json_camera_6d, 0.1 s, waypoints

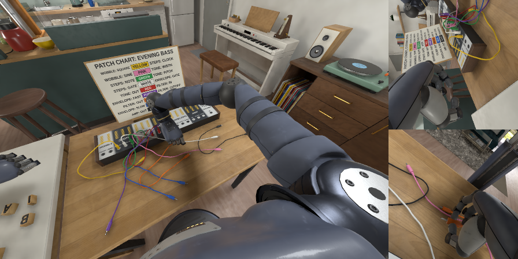R -74 58 639, 8 58 81, 54 65 -53, 0, tips 18 35 106, 20 56 108, 7 45 63, -10 43 56, -22 42 51. L -580 129 446, -38 -3 92, -84 42 -33, 10, tips 17 -29 107, 17 -65 107, 6 -43 74, -10 -40 66, -21 -40 59. Base. Camera 604, 0 -63 -78
{"right": {"position": [-0.074, 0.058, 0.639], "rotation": [0.836, -0.482, 0.262, 0.543, 0.655, -0.526], "gripper": 0.000, "thumb": [0.018, 0.035, 0.106], "index": [0.020, 0.056, 0.108], "middle": [0.007, 0.045, 0.063], "ring": [-0.010, 0.043, 0.056], "little": [-0.022, 0.042, 0.051]}, "left": {"position": [-0.580, 0.129, 0.446], "rotation": [0.381, 0.906, 0.184, -0.843, 0.423, -0.333], "gripper": 0.010, "thumb": [0.017, -0.029, 0.107], "index": [0.017, -0.065, 0.107], "middle": [0.006, -0.043, 0.074], "ring": [-0.010, -0.040, 0.066], "little": [-0.021, -0.040, 0.059]}, "base": [0.000, 0.000, 0.000]}

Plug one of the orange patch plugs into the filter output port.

{"right": {"position": [-0.082, 0.033, 0.632], "rotation": [0.917, -0.126, 0.378, 0.343, 0.731, -0.589], "gripper": 0.001, "thumb": [0.020, 0.050, 0.097], "index": [0.021, 0.042, 0.099], "middle": [0.007, 0.044, 0.063], "ring": [-0.010, 0.043, 0.056], "little": [-0.021, 0.042, 0.051]}, "left": {"position": [-0.579, 0.129, 0.447], "rotation": [0.380, 0.906, 0.185, -0.844, 0.421, -0.331], "gripper": 0.011, "thumb": [0.017, -0.029, 0.107], "index": [0.017, -0.065, 0.107], "middle": [0.006, -0.044, 0.074], "ring": [-0.010, -0.040, 0.066], "little": [-0.021, -0.040, 0.058]}, "base": [0.000, 0.000, 0.000]}
